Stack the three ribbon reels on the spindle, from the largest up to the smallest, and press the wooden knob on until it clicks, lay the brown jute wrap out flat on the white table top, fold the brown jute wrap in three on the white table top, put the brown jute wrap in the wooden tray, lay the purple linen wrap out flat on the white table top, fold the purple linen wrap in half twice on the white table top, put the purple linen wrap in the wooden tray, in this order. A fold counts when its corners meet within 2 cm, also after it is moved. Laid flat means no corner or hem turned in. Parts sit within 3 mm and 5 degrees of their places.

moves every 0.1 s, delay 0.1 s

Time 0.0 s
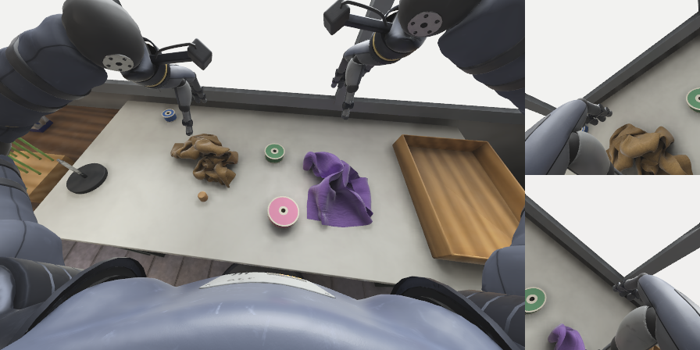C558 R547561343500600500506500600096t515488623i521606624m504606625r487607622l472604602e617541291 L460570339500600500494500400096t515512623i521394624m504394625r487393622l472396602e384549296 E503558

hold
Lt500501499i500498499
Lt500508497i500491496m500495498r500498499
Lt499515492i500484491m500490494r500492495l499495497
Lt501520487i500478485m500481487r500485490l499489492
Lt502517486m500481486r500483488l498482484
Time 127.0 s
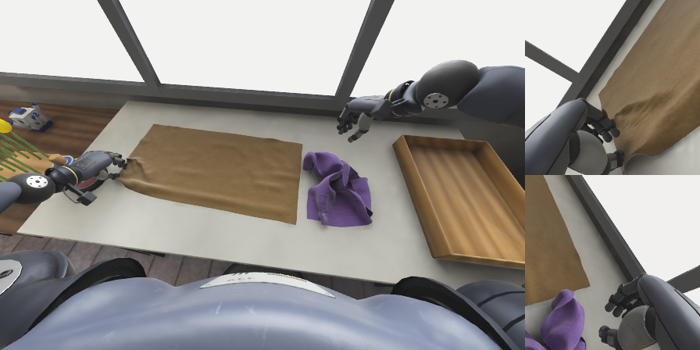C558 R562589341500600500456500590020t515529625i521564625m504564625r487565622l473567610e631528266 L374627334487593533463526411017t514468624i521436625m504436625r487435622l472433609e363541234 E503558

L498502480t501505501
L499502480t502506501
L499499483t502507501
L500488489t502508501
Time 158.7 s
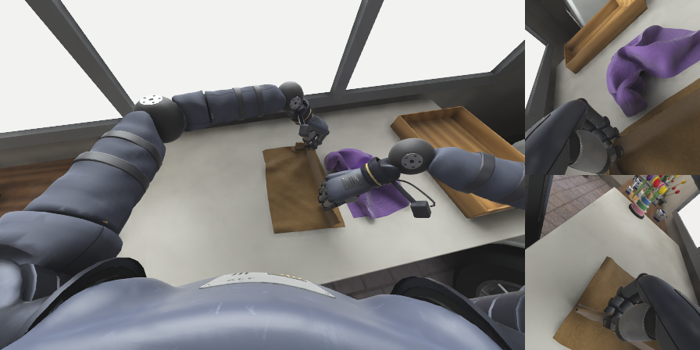C558 R551618298501600501401501488000t515544624i520558625m504554627r487550621l472552609e636553258 L544618354499600500401499485000t515463624i522449626m503451627r487453622l472451609e447561322 E503558

hold
R503511498 L501510503
R507520499 L504520504
R509523499 L505523504500499500500
R509521499499499500500 L505521504e509508498
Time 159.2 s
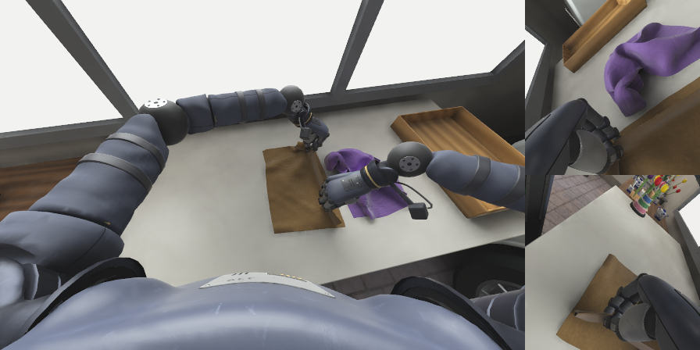C558 R552621298501600501401501488000t515544624i520558625m504554627r487550621l472552609e636554258 L545621354499600500401499485000t515463624i522449626m503451627r487453622l472451609e450563322 E503558

R505514498 L501513503
hold
hold
hold
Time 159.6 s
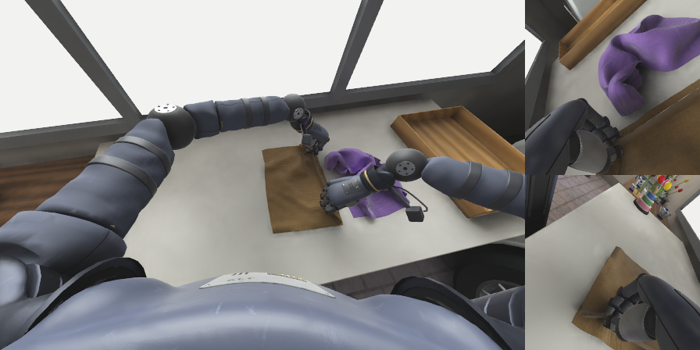C558 R554626299501600501401501487000t515544624i520558625m504554627r487550621l472552609e636556257 L547626354499600500401499484000t516463624i522449626m503451627r487453622l472451609e452565321 E503558

Rt503527487i500487495 Li498516493
Rt502517492i500492497m500495496r500504501l499504501 L498502503t502481492i499509496m501502496r500494500l499495501
R500503497t500496498i500503499m500507498r500509500l499512501 Lt500499498i500494499m501489498r500487500l498486501
Rt500482500i500511500m500512498r500518500l500518500 Lt499512500i501489499m501482499r500479500l500480500
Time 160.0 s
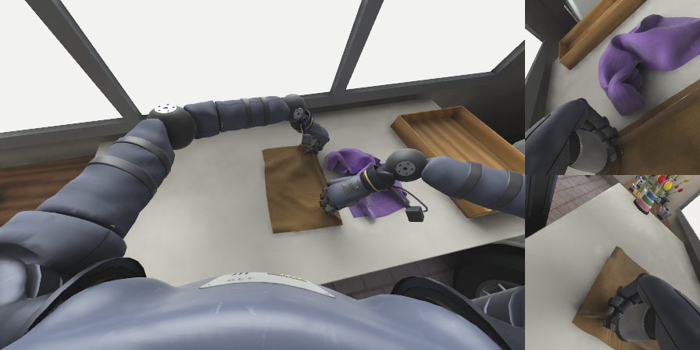C558 R554626299501600501401501487000t515544624i521558625m504554626r487552622l472554610e636556257 L547626355499600500401499484000t516462624i521448626m503450626r487450622l472449610e452565321 E503558

Rt500479501i500512501m500515500r500516500 Lt499515501i500483499
Rt500482501r501510500 Lt499515501i500485500m500488500
Rt500493501m500505501r500504500l501504500 Lt500506500i500492500m500494500r500496500l501495500
Rt500499500m500501500 L499501499t500502500m500497500
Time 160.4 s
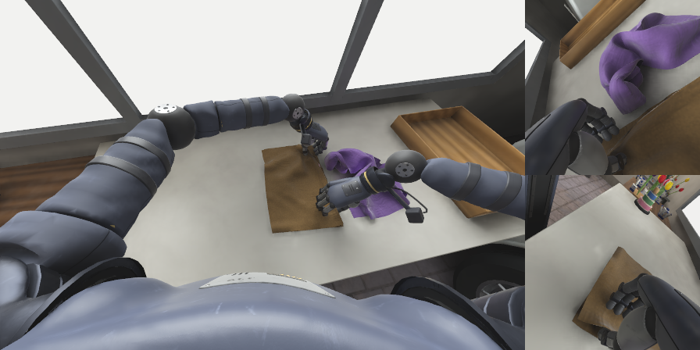C558 R554627298501600500401501487030t515524624i521569625m504569625r488569622l472570609e636556257 L547627355499600500401499484029t515476624i521431625m504432625r487432622l472430609e452565321 E503558

Rr500501500
Li500501501
Lt500499500
hold
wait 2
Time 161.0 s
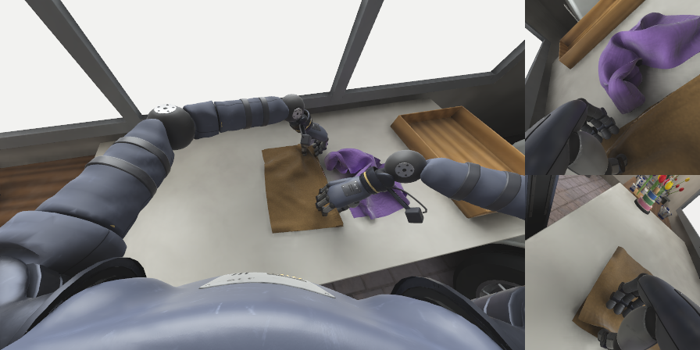C558 R554627298501600500401501487031t515524624i521570625m504570625r488570622l473572610e636556257 L547627355499600500401499484030t515476624i521431626m504430625r487430622l472428610e452565321 E503558

R501500500 L501500500
R506500501 L506501501
R511500502 L511501501
R513499502 L513499501
R512495501 L513494501
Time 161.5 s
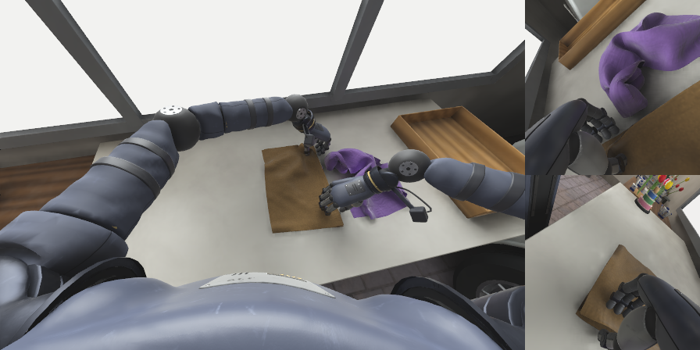C558 R558627298501600500401501487031t515524624i521570625m504570625r488570622l473572610e637555255 L550627355499600500401499484030t515476624i521431626m504430625r487430622l472428610e455566321 E503558

R508483501 L509482502
R504472501 L504471501
R501469500 L500469500
R500473499 L499473500
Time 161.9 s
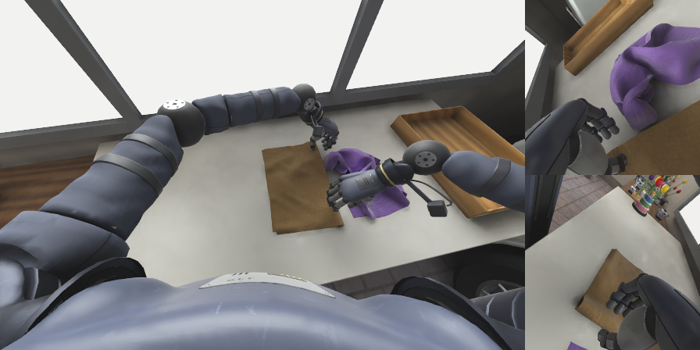C558 R561618299501600501401501487031t515524624i521570625m504570625r488570622l473572610e638553251 L553618356499600500401499484030t515476624i521431626m504430625r487430622l472428610e458562321 E503558

R500484500 L500484500
hold
L500500500
hold
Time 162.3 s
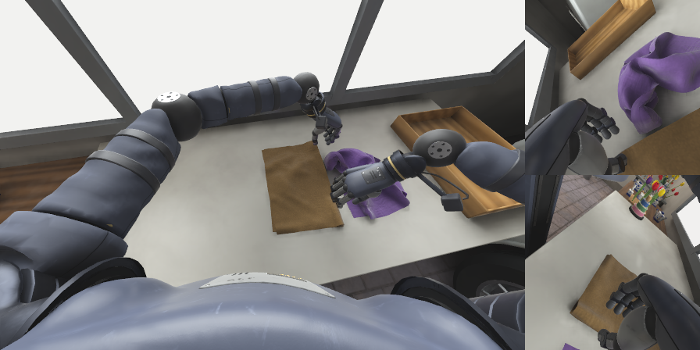C558 R561613299501600500401501487031t515524624i521570625m504570625r488570622l473572610e638551250 L553613356499600500401499484030t515476624i521431626m504430625r487430622l472428610e457559322 E503558

hold
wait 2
R499500500 L500500500
hold
hold
